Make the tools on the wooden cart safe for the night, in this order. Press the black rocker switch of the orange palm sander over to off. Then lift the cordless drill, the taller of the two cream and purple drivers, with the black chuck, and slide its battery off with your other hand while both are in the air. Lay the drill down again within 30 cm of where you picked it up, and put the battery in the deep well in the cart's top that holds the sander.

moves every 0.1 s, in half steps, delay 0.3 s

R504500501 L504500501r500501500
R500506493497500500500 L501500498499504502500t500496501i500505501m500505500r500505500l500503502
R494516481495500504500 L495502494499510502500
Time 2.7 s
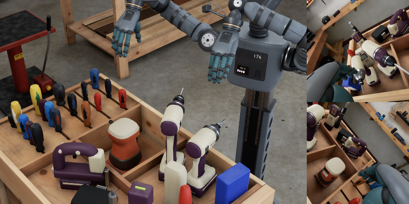C536 R475726646500600500453500412096t515488623i521606624m504606625r487607622l472604602e504716718 L549720593500600500547500588096t515512623i521394624m504394625r487393622l472396602e621693592

R484532467491500506500 L485506487498520503500t500496501i500505501m500505500r500505500l500503502
R477546452484500508500 L477508481495528504500t500497501i500501500m500501500r500504500l500503502
R473556442481500509500 L473510479495532504500t500490502i500505501m500502500
R470558438480500511500 L473510479497534505500t500497500i500502500m500503500
R470560435480500511500e482544485 L474510477495534507500t500494501i500503501m500502500
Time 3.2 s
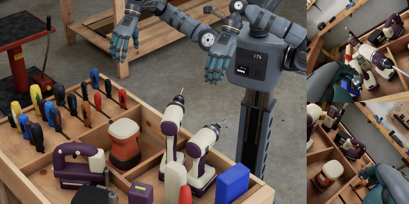C536 R472731640497600495453494412096t515488623i521606624m504606625r487607622l472604602e502719717 L546721591499600499557502582093t515508624i521400625m504399625r488399622l472399604e622695590

R472558436482500512500 L474510477494534505500t500487501i500507501m500505500
R470560438482500512500 L473508476494536505500t500503499i500499499m500501500
R470560438480500511500 L472510478495536507500i500497499
R469560439480502511500 L472510478495534507500m500498500
R470556442480502511500 L473510476495534504500
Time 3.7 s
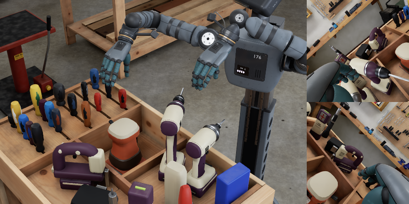C536 R463748621488597477455474415096t515488623i521606624m504606625r487607622l472604602e496732713 L538724584494600495580508560076t515496626i521407627m504403625r488401622l472401605e621702584

R477546452484500508500 L473510476495534504500t500501500
R484534467488500506500 L472510478494536505500e484526491
R493518483 L474510477494536505500
R501506496 L474510477494534505500
L474510477497534505500
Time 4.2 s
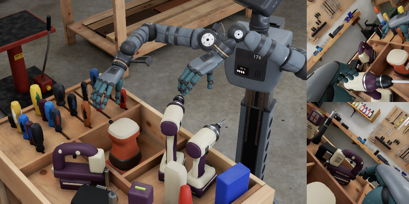C536 R454763605480590462458457420096t515488623i521606624m504606625r487607622l472604602e492743706 L528726577488599494595514529088t515505624i521401625m504402625r488401622l472401605e618710580

L473510476495536504500
L472510478494534505500
L473510479494532505500
L481508482495528504500
L489506488498520503500
